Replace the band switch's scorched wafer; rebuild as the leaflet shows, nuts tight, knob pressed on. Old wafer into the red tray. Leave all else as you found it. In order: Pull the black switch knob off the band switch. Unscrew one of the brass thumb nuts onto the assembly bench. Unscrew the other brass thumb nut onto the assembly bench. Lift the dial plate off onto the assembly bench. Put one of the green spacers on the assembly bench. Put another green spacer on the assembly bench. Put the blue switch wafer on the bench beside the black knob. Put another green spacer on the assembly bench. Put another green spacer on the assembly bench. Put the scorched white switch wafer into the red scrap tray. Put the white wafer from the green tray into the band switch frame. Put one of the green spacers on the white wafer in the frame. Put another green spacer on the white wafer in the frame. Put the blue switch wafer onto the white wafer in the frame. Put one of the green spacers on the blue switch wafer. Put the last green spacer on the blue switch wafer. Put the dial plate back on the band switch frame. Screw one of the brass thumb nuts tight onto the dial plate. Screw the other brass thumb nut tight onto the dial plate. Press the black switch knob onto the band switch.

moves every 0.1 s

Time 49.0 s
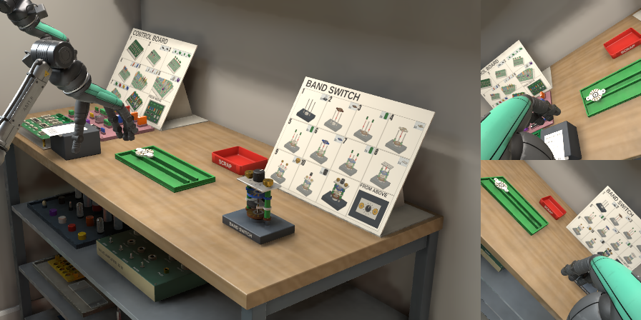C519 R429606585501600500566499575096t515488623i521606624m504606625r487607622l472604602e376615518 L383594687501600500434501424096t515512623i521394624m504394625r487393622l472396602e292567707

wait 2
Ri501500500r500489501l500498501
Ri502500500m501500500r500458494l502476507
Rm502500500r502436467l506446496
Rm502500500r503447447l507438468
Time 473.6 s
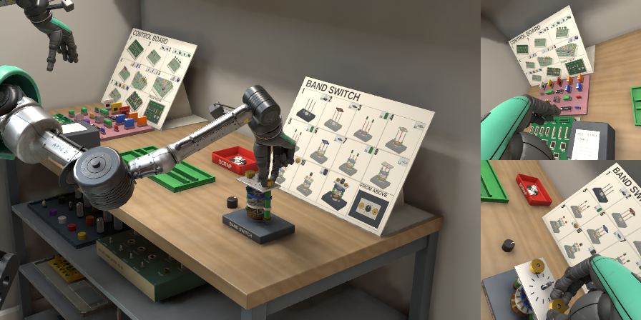C519 R516633600500600500533500594012t517534624i523560625m506562625r491540564l479539557e437615553 L380594714500600501468501405096t515512623i521394624m504394625r487393622l472396602e289568698

R501499501499503500500l501501498
R501499501499516500500r500500497l500500498
R501499501500530500500r499500497l500500498e486506486
R500499501500538499500
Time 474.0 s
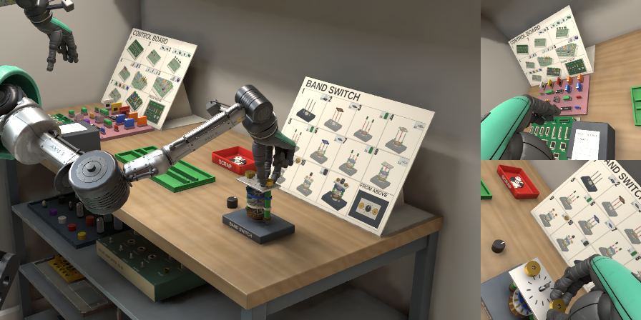C519 R516633600499600500552501585011t517535624i524559624m505562625r490540560l479540554e434616550 L380594714500600501468501405096t515512623i521394624m504394625r487393622l472396602e289568698

R500499501500540499500r500501497l500501498
R501499501500540500500
R501499501500540500500
R501500501499540500500t500529486m500485493r500501498l500501498
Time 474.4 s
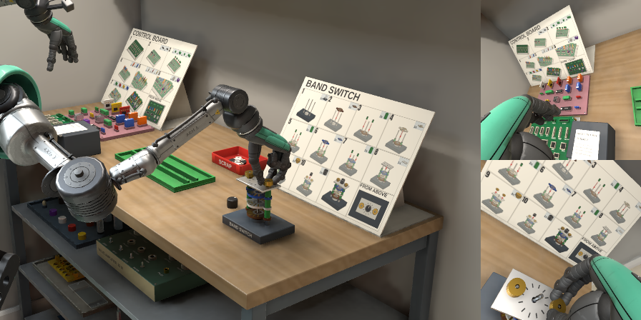C519 R516633601499600500587501550010t517535624i524559624m505562625r490541558l479541553e430618546 L380594714500600501468501405096t515512623i521394624m504394625r487393622l472396602e289567698

R501500500499539500500e506502507
R501499500499539500500
R501499500500540500500t500529487i498489496r499501499
R501500500500540500500
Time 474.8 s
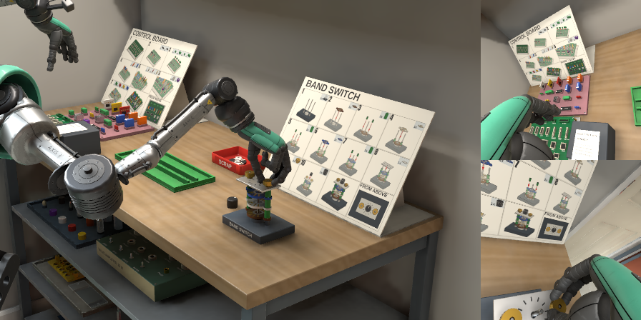C519 R516633601500600500599500488010t517535624i524558624m505562625r490542556l478542551e433617550 L380594714500600501468501405096t515512623i521394624m504394625r487393622l472396602e289567698

R500500499500537500500
R500499499499524500500
hold
R500499499500502500500
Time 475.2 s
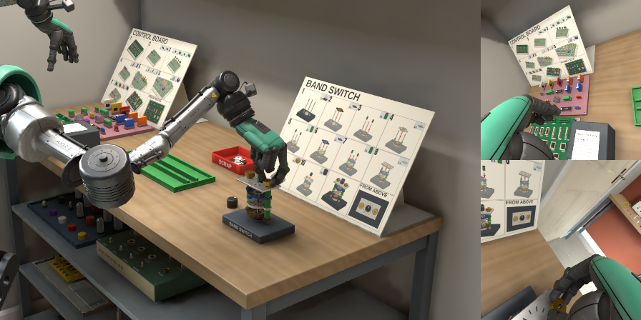C519 R516633601500600499589500454010t516535624i524558624m505563625r490542556l478542551e438614554 L380594714500600501468501405096t515512623i521394624m504394625r487393622l472396602e289567698

hold
hold
R500500499500497500500t500525490i497492497m500486494r500501500
R500500499500492500500t500511497i499497499m500494498e496499494
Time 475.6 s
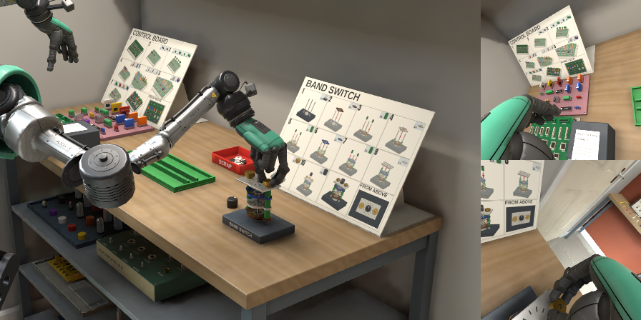C519 R516633601500600500589499455010t516535624i524558624m505562625r490542556l478542551e438614554 L380594714500600501468501405096t515512623i521394624m504394625r487393622l472396602e289567698

R499500499500473501500t500499500i501500500m500501500r500499500
R499500499500453501500i501501500r500499500
R499500499501442501500t499499500i500501500m500502500
R499499498501440500500t499499500i500502500m500502500e485511489
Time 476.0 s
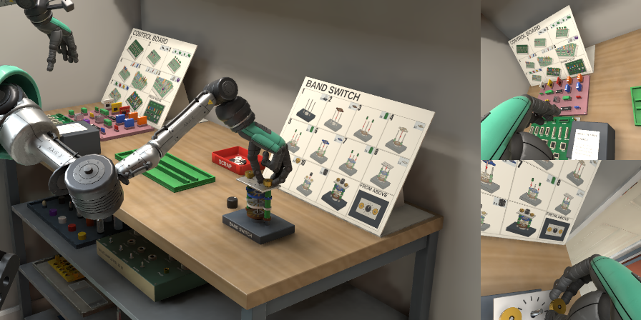C519 R516633601499600499600501508014t518533624i525560624m505564625r490542556l478542551e432618549 L380594714500600501468501405096t515512623i521394624m504394625r487393622l472396602e289568698

R499499498501439500500t498495500i500505500m500505500
R500499498501439499500t497500500i499499501m501500500r500498510l501497509
R501499499502439499500t498506498i499499500m501497499
R501499499502444500500t501520494i498492498m501490497r500500506l500499505
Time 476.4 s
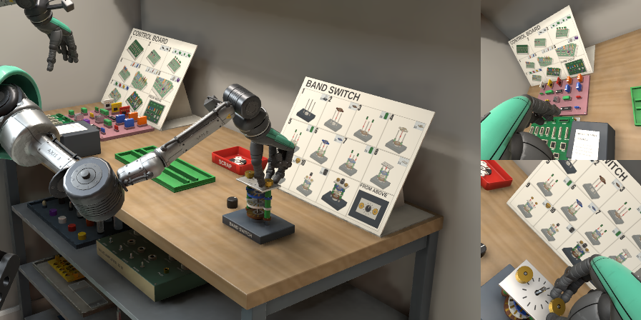C519 R516633600499600498558502581017t516531624i524562625m506566625r490540563l479539557e434618550 L380594714500600501468501405096t515512623i521394624m504394625r487393622l472396602e289568698

R501499500502466500500t503530488i498487495m500486494r500501498l500501498
R501498501501489499500t502531487i497486495m500486494r500500497l501500497
R500498501r500500497l501501498
Rr500500497l501501498
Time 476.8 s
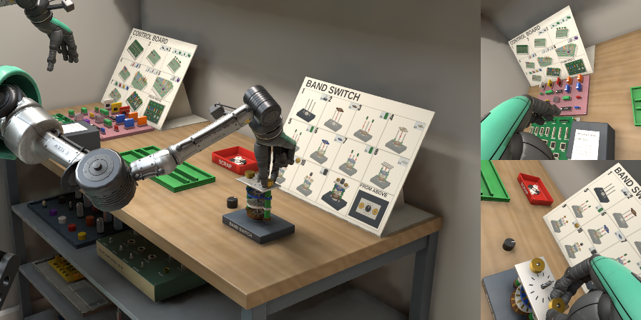C519 R516633600500600500532500595012t518535624i523560625m507563624r490540562l479539556e437616554 L380594714500600501468501405096t515512623i521394624m504394625r487393622l472396602e289568698

R500499501500501500500l500500498
Rm499487494r500500497l500500498
R501499501500502500500
R501499501500513500500t500529486i499487495r500501497l500501498
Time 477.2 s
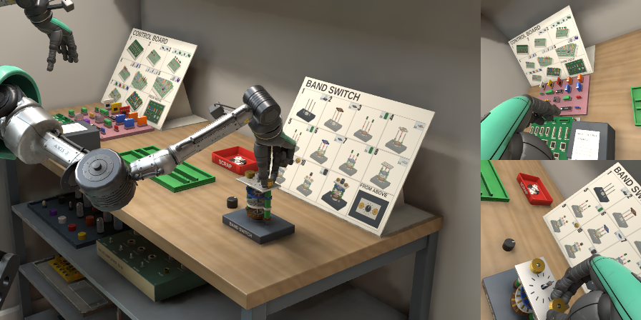C519 R516633600500600500533501594012t517535624i523560625m506563624r490540559l479540553e437616554 L380594714500600501468501405096t515512623i521394624m504394625r487393622l472396602e289568698

R500499502500528500500e486508487
R500499502500538499500
R500499502500541499500
R501499502500541499500i497489495r499501499l500501499
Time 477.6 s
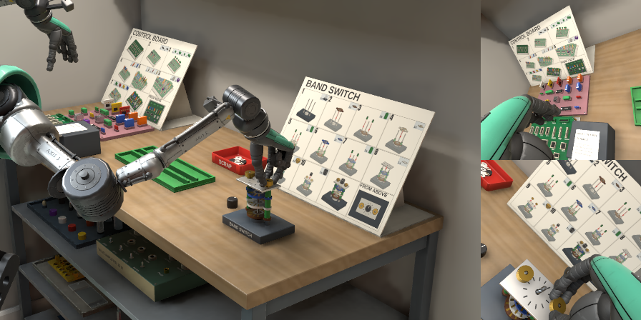C519 R515633600499600499572501569011t514535624i524559624m506563624r490541557l479541552e432619549 L380594714500600501468501405096t515512623i521394624m504394625r487393622l472396602e289568698

R501499502500540499500e494498493
R501498502500540499500t505529487i497489496r500502499
R501498501501540499500
R502499501500541499500
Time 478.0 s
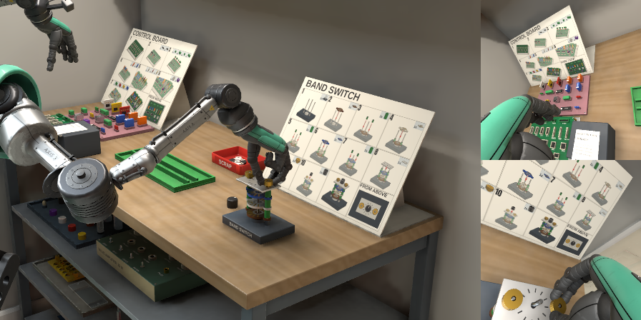C519 R516633601499600500598501520011t513535624i524559624m506564625r490543556l478542551e430618547 L380594714500600501468501405096t515512623i521394624m504394625r487393622l472396602e289567698

R502499501500541500500
R501499500500541500500t506530487m499486494e516487512
R501499500500539499500
R501499500499527499500t507528488i498489496
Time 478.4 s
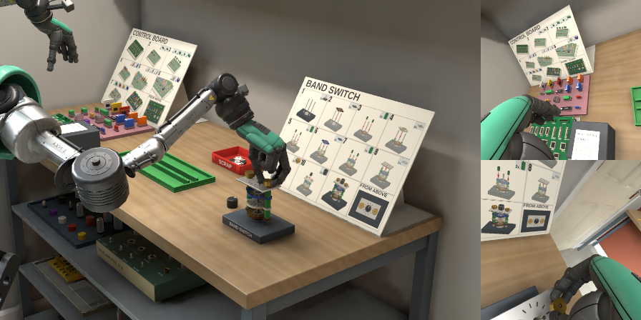C519 R516633601499600500595501470011t513535624i524559625m506564624r490543556l478542551e436614552 L380594714500600501468501405096t515512623i521394624m504394625r487393622l472396602e289568698

R501499499499512499500
R501499499500503500500t507529486i498488495
hold
Rt505525489i498490496m500488495
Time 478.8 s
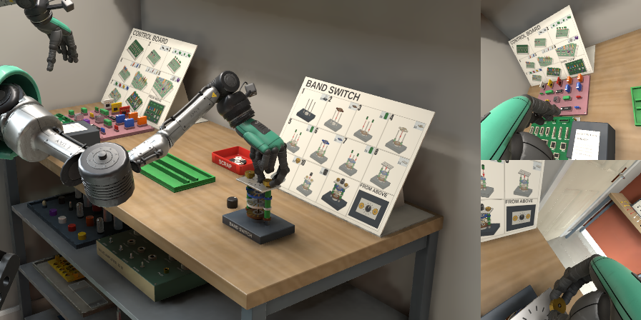C519 R516633601500600500589500454011t515535624i524559625m505563624r490543556l478542551e438613554 L380594714500600501468501405096t515512623i521394624m504394625r487393622l472396602e289568698

R500499500500498500500t502511497i499496499m500495498
R500499500500495500500t500499500i500501500m500501500
R500499500500478500500t500499500i500501500e490504489
R499499500500457500500t500499500i500502500m500502500
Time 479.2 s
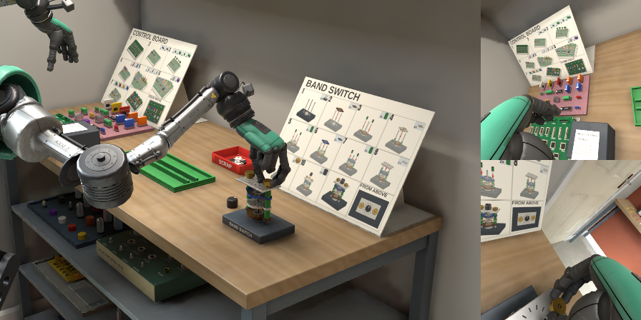C519 R516633601499600499594500466015t515533624i524560625m505565625r490543556l478542551e436614552 L380594714500600501468501405096t515512623i521394624m504394625r487393622l472396602e289568698

R499499499501444500500t500499500i500502500m500502500
R499499499501440500500t499496500i500505500m500504500
R500500498501440500500t499493500r500499502l500499501e493507496
R500500498501440500500t499500500i500500501m501499500r500497510l501497509
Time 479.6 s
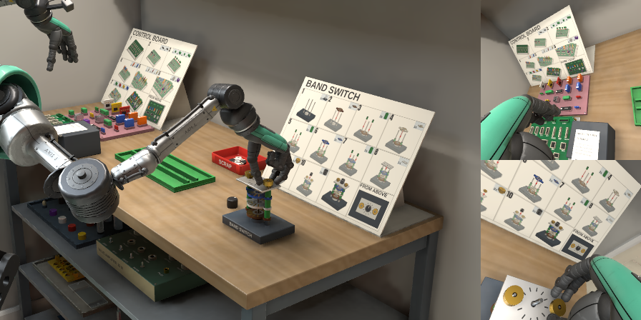C519 R516633601499600499589502546022t515529624i524565625m505568625r490543556l478542551e431619547 L380594714500600501468501405096t515512623i521394624m504394625r487393622l472396602e289568698

R501499499501440500500t500505500i500497500m501492500
R501499500502442500500t501505500m501490500
R500499500502461499500t501502500i499495500m500496500
R500499500501486499500t500504499i499499500
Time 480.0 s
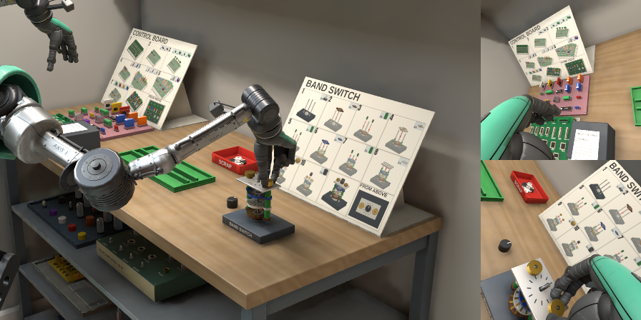C519 R516633600500600500534500594017t516530625i524561625m506561625r490540566l479539560e437615553 L380594714500600501468501405096t515512623i521394624m504394625r487393622l472396602e289568698

Rt500517495i499494498m500495497r500500499l500501498
Rt501527490i498490496m500490495r500500497l500500497
Rt501523492i499491497l501500497
Rt501524491i498490497m499489495r500500497l501500497
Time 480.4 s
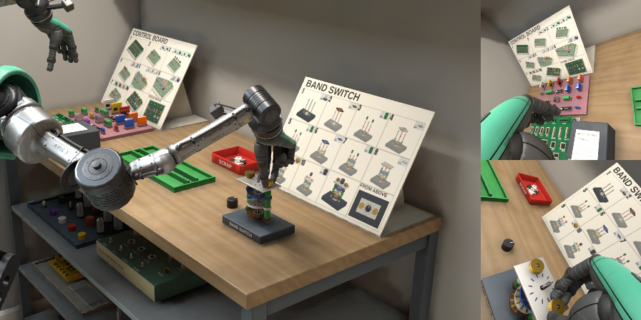C519 R516633600500600500533500594013t516533624i523559625m507562625r490540563l479539557e437615553 L380594714500600501468501405096t515512623i521394624m504394625r487393622l472396602e289568698

Rt502527489i498489496m499487495r500500497
R500499501500511500500t502531487i498487495m499486494l500500498
R500499501500527500500t502531486r500500497l500500498e486506486
R499499501500537500500l500500498
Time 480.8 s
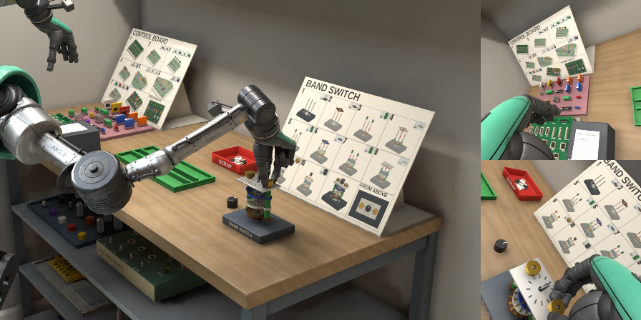C519 R516633600500600500549500587011t514533624i524558624m506561625r490540560l479539555e435617551 L380594714500600501468501405096t515512623i521394624m504394625r487393622l472396602e289568698

R500499501500540500500t504531486i497489495r500501497l500501498
R500499502500540500500t505527488i497491496l500501498
R500499502500540499500t507530487i497489496m499485493
R501499501499540499500r499501498l500501499
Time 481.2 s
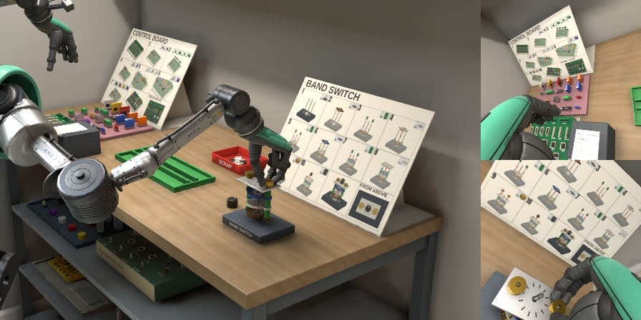C519 R516633601500600500588500547011t511533624i523558624m506562625r491541558l479540552e430619547 L380594714500600501468501405096t515512623i521394624m504394625r487393622l472396602e289568698

R501499501499540500500l500501499
R501499501500540500500i498489495r499501499e508491504
R501500501500540500500
R501499500499540500500t509529487r500502499l500501500
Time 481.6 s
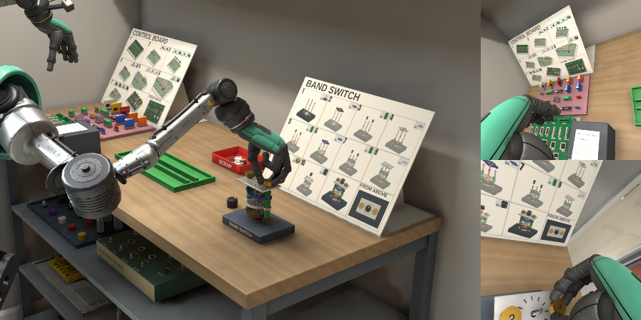C519 R516633601500600501600500493011t511534624i524557624m504562625r490542556l478541551e433616548 L380594714500600501468501405096t515512623i521394624m504394625r487393622l472396602e289568698

R501499500499540500500
R500499500499529500500t511530487m501484492
R500499500499514500500
hold
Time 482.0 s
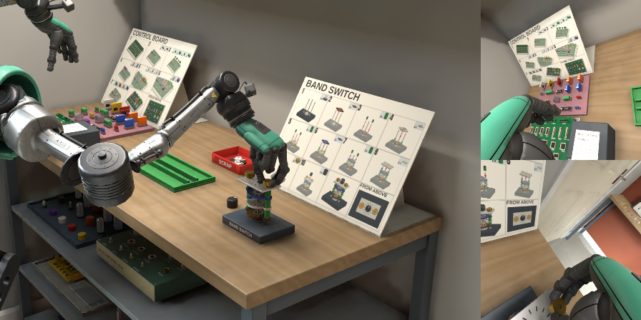C519 R516633601500600500589500454011t511534624i524557624m506562625r490543556l478542551e438613553 L380594714500600501468501405096t515512623i521394624m504394625r487393622l472396602e289568698

hold
hold
hold
Rt511530486i497488495
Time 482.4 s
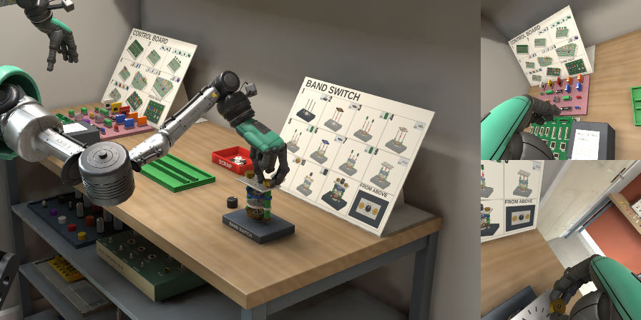C519 R516633601500600499589500454011t512534624i524558624m506562625r490543556l478542551e438613553 L380594714500600501468501405096t515512623i521394624m504394625r487393622l472396602e289568698

hold
hold
hold
R499500500501498500500t507520493i498492497m499489495
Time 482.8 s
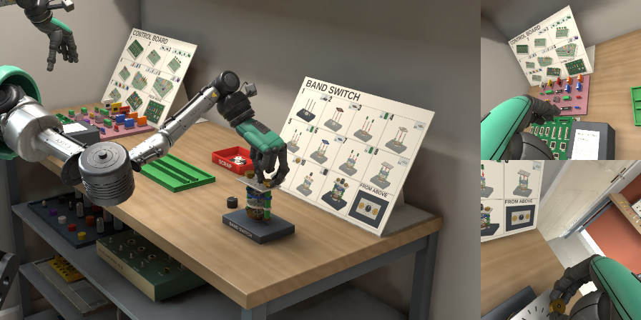C519 R516633601500600499589500454011t513534624i524558624m506562625r490543556l478542551e438613553 L380594714500600501468501405096t515512623i521394624m504394625r487393622l472396602e289568698

R499500500501493500500t501505499i499498499m500497499
R499500501501474500500t499499500i500501500m500501500
R499500501500454500500t499498500m501501500e480513482
R498500500500443500500t499498500i500501500m501502500
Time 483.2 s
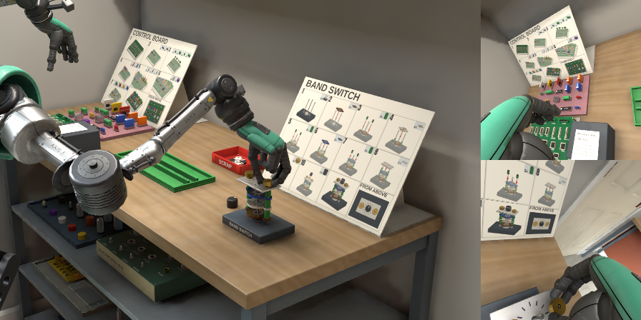C519 R516633601500600500599500488015t513532624i524560625m506565626r490543556l478542551e433616549 L380594714500600501468501405096t515512623i521394624m504394625r487393622l472396602e289568698

R499500499500441500500t499498500i500502500m500501500
R500500499501440500500t500494500i500506500m500504500r500499502l500499501
R500500498501440499500t502500500i500500501m500499500r500497511l501497509
R500500498501441499500t503500500i500498501m500499500r500497510
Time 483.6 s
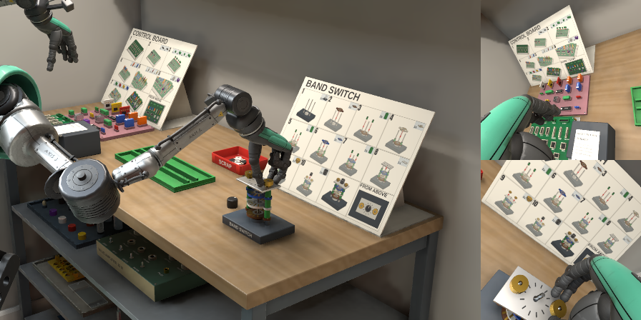C519 R516633601500600499574501567023t513528624i524564625m507567626r490542558l478541553e431619548 L380594714500600501468501405096t515512623i521394624m504394625r487393622l472396602e289568698

R501500498501445500500t502501501i500497501m500499500
R501499500501466500500t501501500i499500500m500499500l500500502
Rt501514497i499495498m499493498r500500499l500500499
R499499500500500500500t503526491i498489496m499487495r500500497l501500497
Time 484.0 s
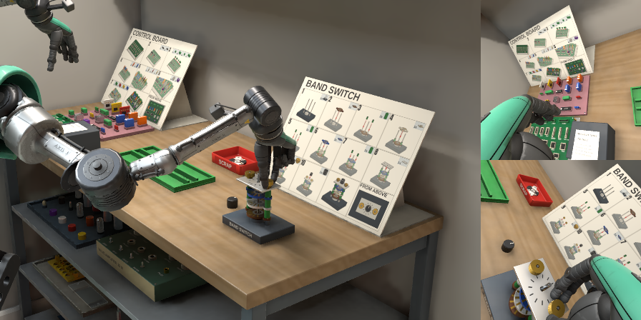C519 R516633601500600501532499595020t515529625i524561626m507565626r490540566l479539560e437616554 L380594714500600501468501405096t515512623i521394624m504394625r487393622l472396602e289568698

Rt504533486i498485494m499485493
Rr500500497l501501497
R500499501t504530487i497486495m500486494r500500497l501500497
R500499501499503499500e498498496
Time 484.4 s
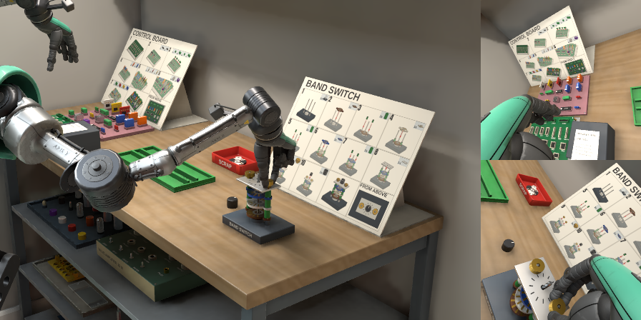C519 R516633600500600501533499594011t515533624i524558624m506561624r490540562l479540556e437616553 L380594714500600501468501405096t515512623i521394624m504394625r487393622l472396602e289568698

R500499502499516499500r500500497l500500498e491503490
R499499502500531500500r500501497l500500498
R500499501501539500500
R500499501500540500500t509530487i498488495r500501498l500501498
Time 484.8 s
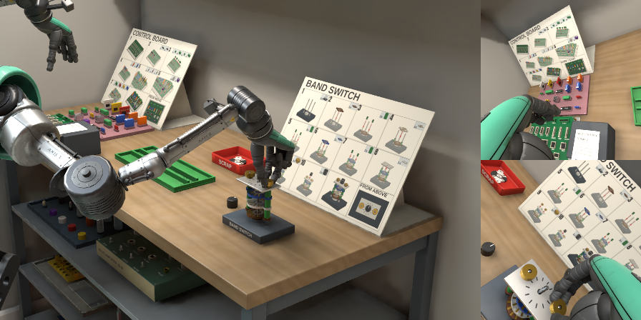C519 R515633601500600500564500577012t510533624i523557624m507562625r490540559l479539553e432618549 L380594714500600501468501405096t515512623i521394624m504394625r487393622l472396602e289568698

R501499501500541500500
R502500500500541500500t507527488i499493496r500501498
R502500500500541499500e499495497
R502499499500539499500i499495498m498483492r500501499l500501499
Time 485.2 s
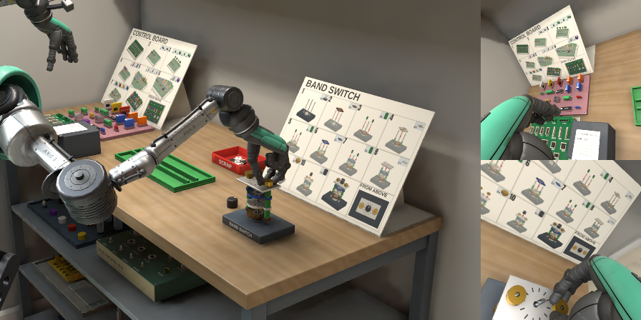C519 R515633601500600501593500538009t513534623i523553623m508563625r490541557l479540552e430619547 L380594714500600501468501405096t515512623i521394624m504394625r487393622l472396602e289568698

R502499499500530499500t508528488m498482491r499501499
R502499498499521500500
R500500499500492500500t510528487m498480490r499501499 L500499499
hold
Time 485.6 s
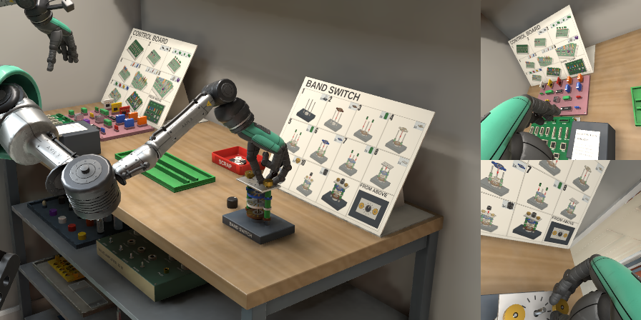C519 R516633602500600500600500504009t512535623i523553623m508564625r490542556l478541551e431618547 L380594714500600501468501405096t515512623i521394624m504394625r487393622l472396602e289568698

hold
R500500499500501500500
hold
hold
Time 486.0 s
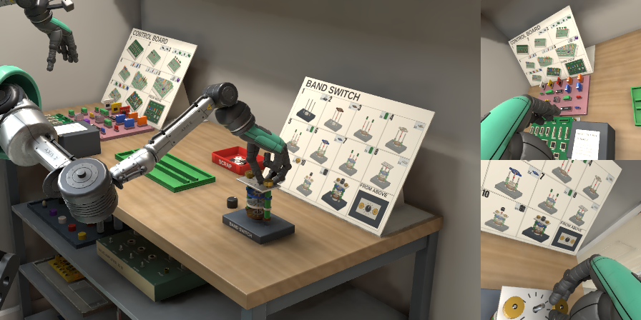C519 R515633601500600501599499516008t515535623i523553623m509564625r489543556l478541551e430618547 L380594714500600501468501405096t515512623i521394624m504394625r487393622l472396602e289568698

Rt505517494i499497499m497487495
Rt500503499i500499500m499498499
Rt499499500i500501500m500501500
Rt499498500i500502500m501501500
Rt500498500i500502500m501501500
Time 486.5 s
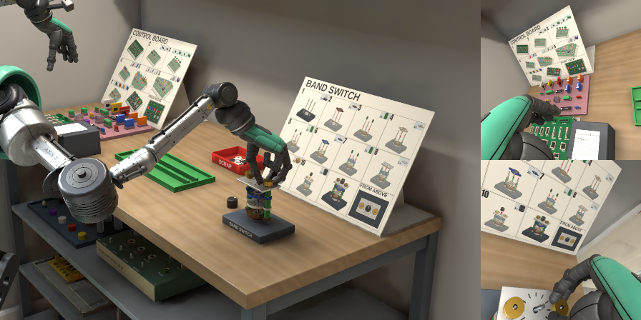C519 R515633602500600501599499516013t514533624i524555623m509566625r489543556l478541551e430618547 L380594714500600501468501405096t515512623i521394624m504394625r487393622l472396602e289568698

Rt500498500i500503500m501502500
Ri500503500m501502500
Ri500503500
R501495499t500495500i500510501m499504500r500499502l500500502
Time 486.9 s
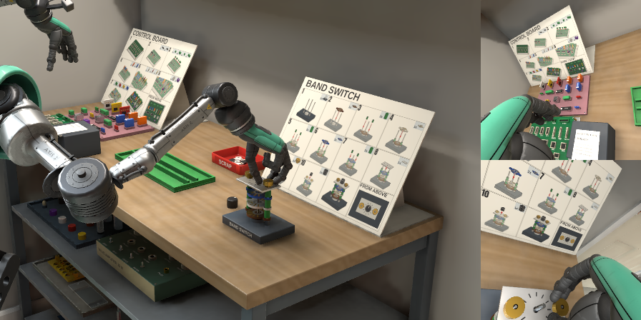C519 R515633601500600501599500516016t514531623i524557623m510568625r489543556l478541551e430618547 L380594714500600501468501405096t515512623i521394624m504394625r487393622l472396602e289568698

R501486499t500494501i500513502m498502500r500499504
R497480505500499500500t501494501i500513502r500499503l501498505
R490482518500495500500t501493501i500509501m498503500r500499506l500499503
R483488533500490500500r500500504e507494505
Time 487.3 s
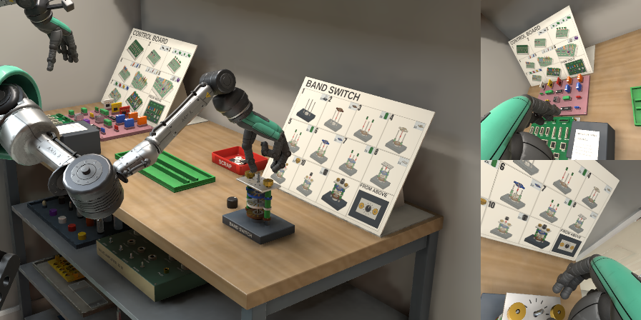C519 R513626606500600501598499520033t515524625i524572625m507572625r490541561l478540555e432617549 L380594714500600501468501405096t515512623i521394624m504394625r487393622l472396602e289568698

R478497545500486500500t500496500r500500504l501499503e507493505
R474505552500484501500
R473509554500483501500r500500502l501499503
R475514550500483500500r500500502
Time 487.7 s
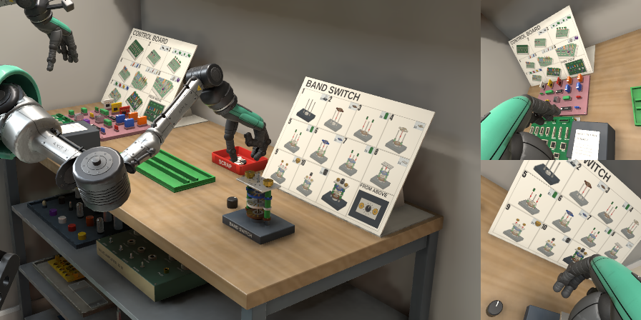C519 R504628624500600500592500539037t515521624i524573625m507573625r490541564l479539558e436615552 L380594714500600501468501405096t515512623i521394624m504394625r487393622l472396602e289567698

R479523540500485500500
R485533527500487500500r500499501l500500501e499501499
R492540514501491501500e495502494
R497541505501494501500
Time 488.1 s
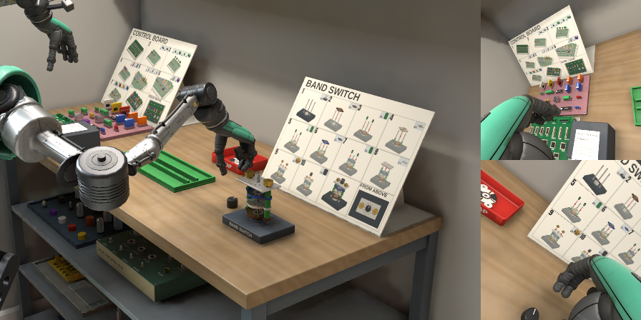C519 R497642637500600500583501557037t515521624i524573625m507573625r490540566l478539559e436614552 L380594714500600501468501405096t515512623i521394624m504394625r487393622l472396602e289568698

R499533500501496500500
R500521499500497500500
R500509499
hold
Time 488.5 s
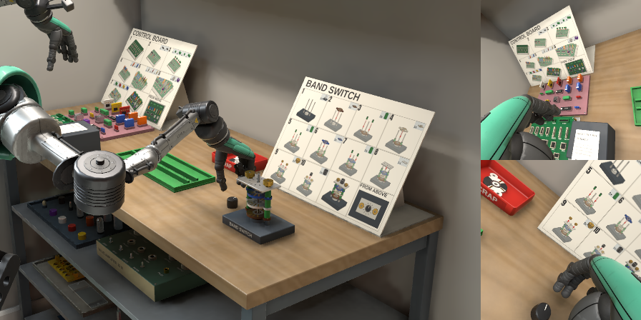C519 R497650637499600499580501560037t515521624i524573625m507573625r490540566l478539559e435616551 L380594714500600501468501405096t515512623i521394624m504394625r487393622l472396602e289568698

hold
R500507500501500499500
R499515500
R499521499
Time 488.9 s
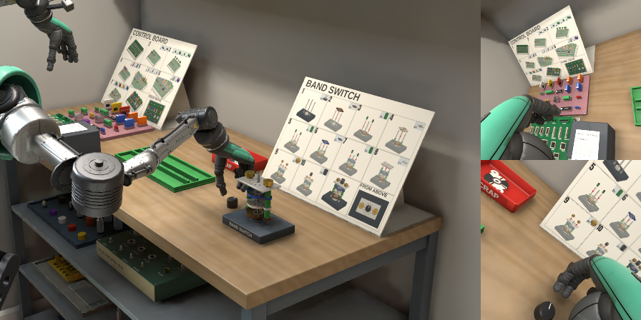C519 R497654638500600500580500560037t515521624i524573625m507573625r490540566l478539559e434617550 L380594714500600501468501405096t515512623i521394624m504394625r487393622l472396602e289568698

R499523499t500503500i500498500m499497500
R500519500t500509500i500493500m499491500
R500513500t500511500i500489500m500488500
R500506500t500502499i500499500m500499499
